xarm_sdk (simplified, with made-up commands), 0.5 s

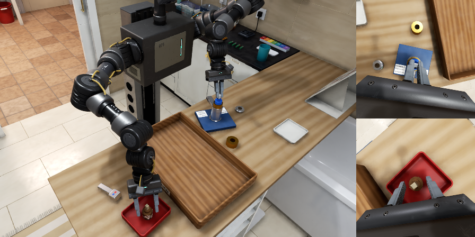R 636 -577 892, 37 -21 -91, -49 -87 0, 53. L 474 -2 1018, 38 -17 -91, -48 -88 -4, 9. Base. Camera 1000 -841 1728, -51 54 -67, 70 71 5
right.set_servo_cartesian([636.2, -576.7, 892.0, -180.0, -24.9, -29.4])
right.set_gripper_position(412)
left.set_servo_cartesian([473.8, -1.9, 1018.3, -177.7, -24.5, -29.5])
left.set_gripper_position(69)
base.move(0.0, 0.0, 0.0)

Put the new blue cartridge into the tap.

right.set_servo_cartesian([636.4, -576.3, 892.2, -180.0, -24.9, -29.3])
left.set_servo_cartesian([474.7, -2.1, 1018.2, -177.7, -24.5, -29.5])
left.set_gripper_position(200)
base.move(0.1, 0.0, 0.0)
